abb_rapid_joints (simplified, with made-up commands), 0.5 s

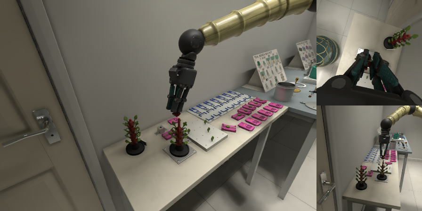R joints 111 19 66 91 -61 -55 -26, 774 126 236, 1 34 -94, 100 -4 0, 14. Torso joints 665. Camera 400 473 506, 72 -52 -46, -61 -79 -7
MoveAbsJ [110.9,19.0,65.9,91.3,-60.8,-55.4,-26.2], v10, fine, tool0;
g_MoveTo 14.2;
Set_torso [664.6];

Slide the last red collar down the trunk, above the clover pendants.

MoveAbsJ [111.2,19.3,64.9,92.8,-61.6,-54.4,-24.9], v30, fine, tool0;
g_MoveTo 0.3;
